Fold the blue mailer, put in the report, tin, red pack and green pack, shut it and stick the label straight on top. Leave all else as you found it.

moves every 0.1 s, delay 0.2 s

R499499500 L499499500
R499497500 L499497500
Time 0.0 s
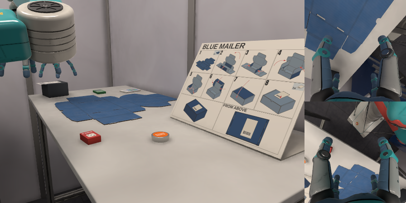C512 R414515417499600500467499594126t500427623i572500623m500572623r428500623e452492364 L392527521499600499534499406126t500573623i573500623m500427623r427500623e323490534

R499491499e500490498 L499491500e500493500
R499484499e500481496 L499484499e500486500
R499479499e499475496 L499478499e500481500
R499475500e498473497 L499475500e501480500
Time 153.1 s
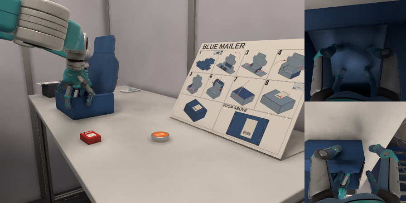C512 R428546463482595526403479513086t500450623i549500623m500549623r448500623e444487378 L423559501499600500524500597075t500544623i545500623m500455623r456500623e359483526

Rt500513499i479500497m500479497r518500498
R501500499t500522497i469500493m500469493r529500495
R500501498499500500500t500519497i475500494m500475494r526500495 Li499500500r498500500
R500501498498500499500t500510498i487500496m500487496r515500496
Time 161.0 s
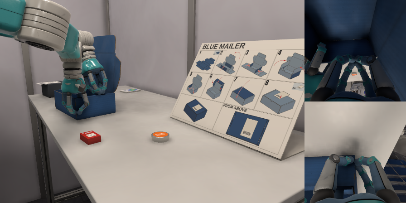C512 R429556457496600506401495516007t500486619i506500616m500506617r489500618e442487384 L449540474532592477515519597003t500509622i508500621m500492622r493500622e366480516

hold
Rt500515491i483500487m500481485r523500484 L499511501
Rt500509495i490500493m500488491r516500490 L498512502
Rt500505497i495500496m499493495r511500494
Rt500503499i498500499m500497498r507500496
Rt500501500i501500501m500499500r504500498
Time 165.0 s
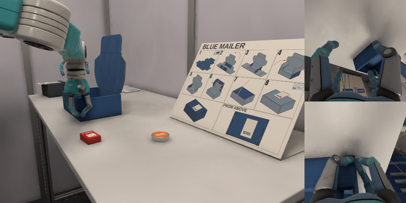C512 R434556451497600506404495529006t500487620i505500617m500506618r489500619e444487378 L406527540518594471585500552105t500560624i558500624m500441624r441500624e324471554

L502499502
L516500515500499500500
L531500527500498500500
L536501527
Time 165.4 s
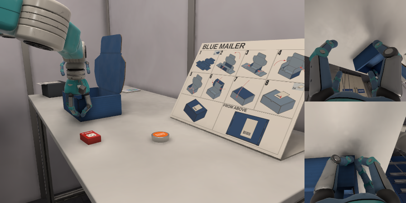C512 R434556451497600506404495529006t500487620i505500617m500506618r489500619e444487378 L408527543518594471585500553106t500560623i560500623m500440623r440500623e327472552

Rt500515491i484500488m500482487r523500484 L534501523500498499500
Rt500517489i481500485m500479483r526500480 L530500508
Rt500514491i484500488m500482487r523500484 L528499488501499500500
L514498478
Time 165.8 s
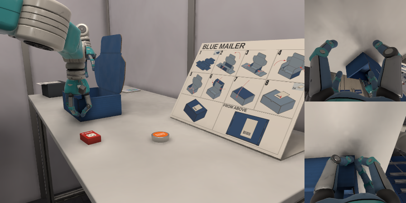C512 R434556451497600506404495529006t500487620i505500617m500506618r489500619e444487378 L422528552519594471584501555106t500560623i560500623m500440623r440500623e341472545

Rt500513492i486500489m500484488r521501485 L491497479
L474497483
Rt500516490i483500487m500481485r524501482 L470500479
Rt500518488i480500484m500478482r527501479 L473503473
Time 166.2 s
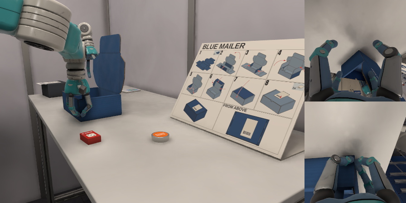C512 R434556451497600506404495529006t500487620i505500617m500506618r489500619e444487378 L422528544518594472583500555106t500560623i560500623m500440623r440500623e341472545

Rt500520486i477500480m500475478r530501475 L479505467
L487505464
Rm500476479 L500503464
Rt500522485i476500480m500474478r531501474 L514498467r499500499
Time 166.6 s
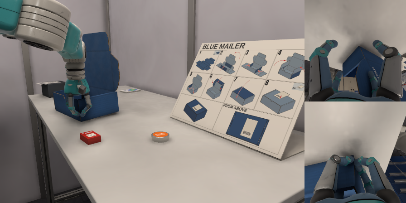C512 R434556451497600506404495528006t500487620i505500617m500506618r489500619e444487378 L414530533519594472583500556106t500560623i560500623m500440623r441500623e332473550

L526495472r497500499
L529494479r496500499
L508500492r493500499
L481505507r493500499
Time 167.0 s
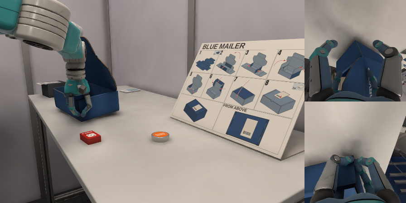C512 R435556451497600506404495529006t500486621i504500617m500506618r489500619e444487377 L421528522520594472583500556107t500560623i560500623m500440623r444500623e337473547

L469506520r494500500
L471504527
L476501533
L479499533r501500500
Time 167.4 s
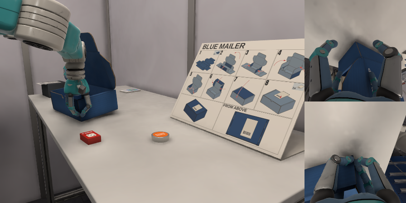C512 R434556451497600507404495528006t500487621i504500617m500506618r489500619e444487377 L413530528519594471583500555107t500560623i560500623m500440623r436500622e331474551

L487499521r502500500
L495498507r503500501
Lr503500501
hold
